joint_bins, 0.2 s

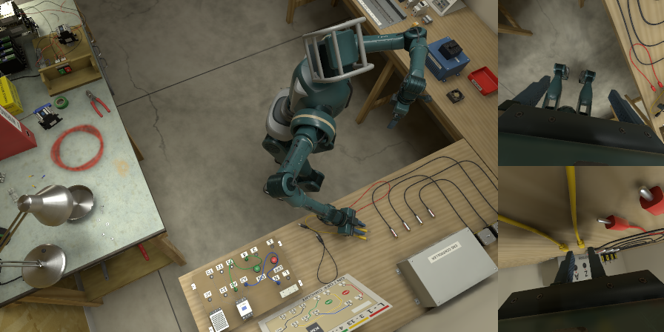R joints 28 112 -72 121 115 13 156, 386 -467 31, 82 11 -57, -13 99 1, 26. L joints 111 13 -79 99 -67 102 -90, 352 -14 249, 0 0 -100, 0 -100 0, 110. Torso joints 320. Base. Camera 37 -969 1532, -13 37 -92, 94 34 1

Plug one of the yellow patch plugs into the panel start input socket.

124 124 131 126 132 130 123 60 128 128 128 128 128 128 128 255 128 128 128 128
